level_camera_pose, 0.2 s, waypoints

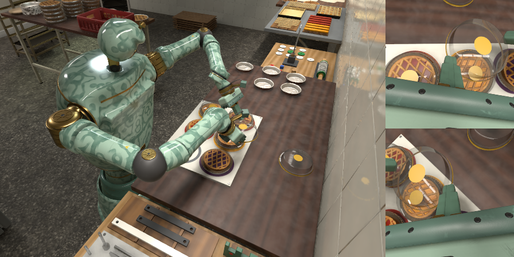R 201 686 719, 57 76 31, 48 0 -88, 0. L 217 685 858, 49 77 -42, -66 1 -76, 0. Base. Camera 790, 0 66 75, 100 0 0
R550671430557576531548500412000 L554671464549577458434501424000 B500500500

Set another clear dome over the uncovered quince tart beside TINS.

R550672430557575532548500412000 L554671464549577458434500425000 B491500500
